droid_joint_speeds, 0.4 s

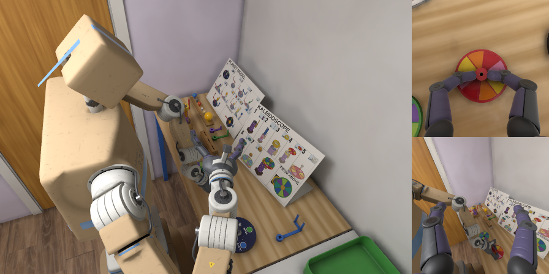R joints 27 61 -4 143 -39 11 -165, 325 -126 531, 33 94 -7, 92 -33 -21, 126, tips 0 -74 146, 0 74 147. L joints 60 -6 -126 64 -26 -44 -130, 424 13 5, 57 -14 -81, -24 -97 0, 17, tips 0 19 129, 0 -14 130. Torso joints 616. Base. Camera 85 -648 1098, 26 67 -70, 94 -34 2

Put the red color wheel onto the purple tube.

[0.00, 0.00, 0.00, 0.00, 0.00, 0.00, 0.00, 0.00, 0.000, 0.000, 0.000, 0.000, 0.000, 0.000, 0.08, 0.05, 0.08, 0.18, -0.13, -0.07, 0.06, 0.98, 0.000, 0.003, 0.002, 0.000, -0.003, 0.003, 0.000, 0.000, 0.000, 0.000]
